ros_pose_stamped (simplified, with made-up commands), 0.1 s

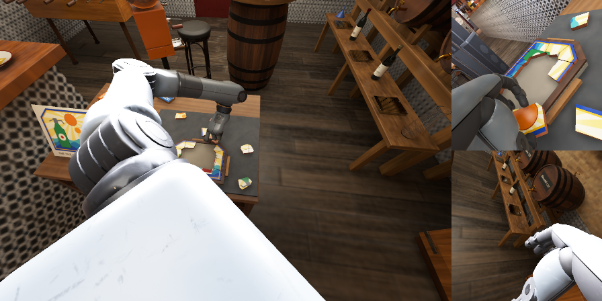R 560 -231 1346, 0 0 -100, 100 0 0, 96, tips 17 -13 122, 29 106 123, 6 107 125, -18 107 121. L 386 437 879, -1 1 -100, 93 37 0, 25, tips 17 -18 108, 27 -75 109, 6 -44 64, -13 -42 57. Base. Head 47 57. Camera 97 52 1513, 37 39 -84, 73 -68 0
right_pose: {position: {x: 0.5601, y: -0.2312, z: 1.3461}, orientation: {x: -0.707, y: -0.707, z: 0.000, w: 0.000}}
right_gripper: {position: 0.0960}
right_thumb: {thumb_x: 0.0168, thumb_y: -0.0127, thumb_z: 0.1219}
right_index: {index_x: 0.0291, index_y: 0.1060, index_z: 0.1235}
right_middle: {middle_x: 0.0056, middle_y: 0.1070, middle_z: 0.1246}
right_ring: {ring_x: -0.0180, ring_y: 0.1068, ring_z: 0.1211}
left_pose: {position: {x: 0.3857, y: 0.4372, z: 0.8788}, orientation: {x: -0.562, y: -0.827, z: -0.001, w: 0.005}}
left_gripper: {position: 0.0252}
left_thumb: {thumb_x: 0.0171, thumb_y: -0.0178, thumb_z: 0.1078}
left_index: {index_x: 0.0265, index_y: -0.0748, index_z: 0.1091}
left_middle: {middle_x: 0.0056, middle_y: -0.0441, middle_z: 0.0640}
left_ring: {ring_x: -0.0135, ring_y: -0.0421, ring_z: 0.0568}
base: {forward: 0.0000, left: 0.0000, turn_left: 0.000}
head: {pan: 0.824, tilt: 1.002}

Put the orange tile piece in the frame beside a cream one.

right_pose: {position: {x: 0.5602, y: -0.2319, z: 1.3458}, orientation: {x: -0.707, y: -0.707, z: 0.000, w: 0.000}}
left_pose: {position: {x: 0.3443, y: 0.4469, z: 0.8776}, orientation: {x: -0.453, y: -0.891, z: 0.004, w: 0.006}}
left_gripper: {position: 0.0105}
left_thumb: {thumb_x: 0.0182, thumb_y: -0.0246, thumb_z: 0.1060}
left_index: {index_x: 0.0265, index_y: -0.0676, index_z: 0.1070}
left_middle: {middle_x: 0.0056, middle_y: -0.0441, middle_z: 0.0632}
left_ring: {ring_x: -0.0134, ring_y: -0.0423, ring_z: 0.0563}
head: {pan: 0.823, tilt: 1.002}
